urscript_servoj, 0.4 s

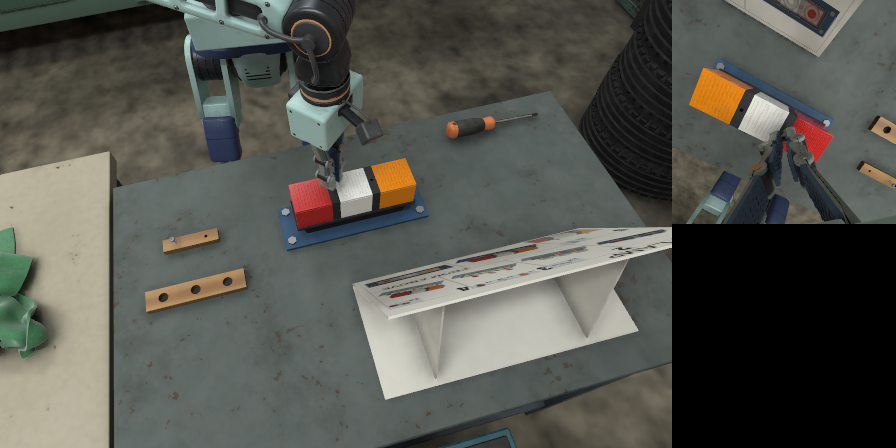R joints 36 66 85 107 -69 79 -163, 475 143 137, 0 0 -100, 79 -62 0, 8. Torso joints 374. Camera 908 128 720, -50 2 -86, 10 99 -4
servoj([0.6235, 1.1590, 1.4902, 1.8712, -1.1960, 1.3847, -2.8534])
rq_move(241)
set_torso([0.374])

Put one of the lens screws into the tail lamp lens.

servoj([0.6216, 1.1713, 1.4783, 1.8773, -1.2122, 1.3746, -2.8384])
rq_move(255)
